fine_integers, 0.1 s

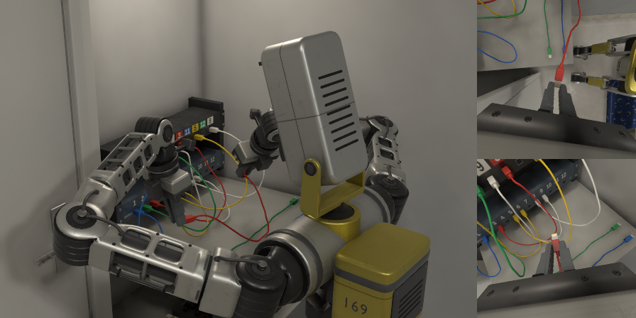R 459 -270 173, 61 -21 -77, -32 -95 1, 13. L 377 58 192, -4 -24 -97, -98 18 0, 10. Base. Camera -525 983 832, 58 -73 -37, -78 -63 0
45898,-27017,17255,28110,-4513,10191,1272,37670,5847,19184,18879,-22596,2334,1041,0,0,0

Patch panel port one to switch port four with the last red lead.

47692,-22083,18713,29254,-1119,10595,0,38189,7182,21077,18042,-23218,2215,42,4,0,1
